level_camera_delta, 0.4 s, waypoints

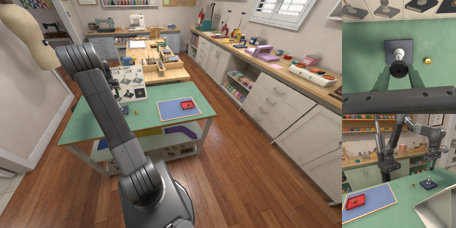R -411 509 678, 0 100 0, 96 0 28, 37. Base. Camera 675, 0 72 70, 100 0 0

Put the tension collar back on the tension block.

R501543500500500500496 B500500500
